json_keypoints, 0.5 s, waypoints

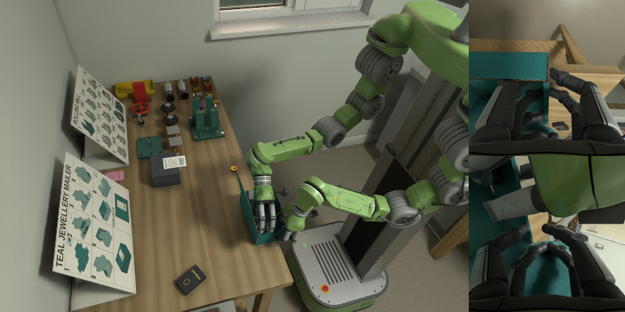R 544 102 963, 15 81 -57, 0 58 82, 22, tips 18 -38 147, 18 0 145, -18 6 147, -18 -6 147. L 479 95 894, 27 -3 -96, 1 100 -3, 0, tips 19 8 143, 18 -8 143, -18 -7 144, -18 9 143. Base. Camera 822 594 1893, -21 -66 -72, -96 26 4
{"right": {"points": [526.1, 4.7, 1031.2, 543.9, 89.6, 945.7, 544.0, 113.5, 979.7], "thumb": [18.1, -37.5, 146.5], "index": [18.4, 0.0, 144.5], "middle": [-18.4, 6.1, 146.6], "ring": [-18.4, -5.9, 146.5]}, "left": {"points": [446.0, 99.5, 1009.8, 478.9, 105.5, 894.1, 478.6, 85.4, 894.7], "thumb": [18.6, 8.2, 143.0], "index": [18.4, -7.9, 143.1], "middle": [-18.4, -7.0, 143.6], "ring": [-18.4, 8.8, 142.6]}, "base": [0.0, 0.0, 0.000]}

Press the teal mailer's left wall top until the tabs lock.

{"right": {"points": [526.7, -6.4, 1047.6, 544.5, 82.9, 968.4, 544.6, 98.2, 990.1], "thumb": [18.2, -27.8, 144.8], "index": [18.4, -6.3, 141.5], "middle": [-18.4, -7.1, 140.8], "ring": [-18.4, 7.4, 140.7]}, "left": {"points": [446.2, 99.2, 1007.0, 479.0, 105.4, 891.3, 478.7, 85.4, 891.9], "thumb": [19.0, -12.6, 130.9], "index": [18.4, 18.4, 128.8], "middle": [-18.4, 25.1, 123.2], "ring": [-18.4, -24.2, 119.7]}, "base": [0.1, 0.0, 0.000]}
